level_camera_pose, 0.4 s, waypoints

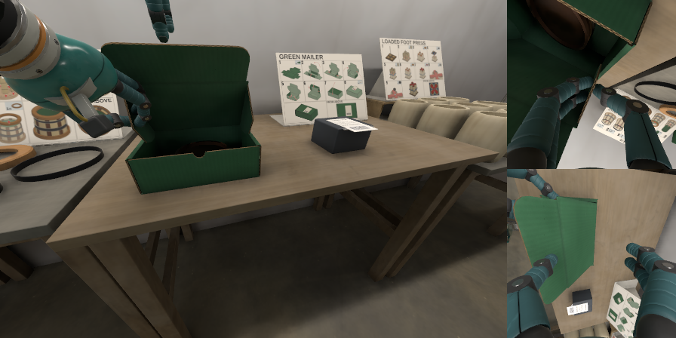R -156 -61 374, -6 97 23, -34 -23 91, 99, tips 0 -59 145, 12 57 147, -12 58 147. L -215 76 301, -8 61 79, -84 39 -38, 0, tips 0 9 144, 12 -5 144, -12 -11 145. Base. Head -15 31. Camera 994, 0 52 86, 100 0 0
R461485343494597523466477591099t500500500i500500500m500500500 L446519325492561579416539462000t500500500i500500500m500500500 B500500500 E500500

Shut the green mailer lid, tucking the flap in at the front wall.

R458486341494597523466476591108t500496500i500505500m500505500 L446520326492561579417540462000t500497499i500501500m500510496 E501500
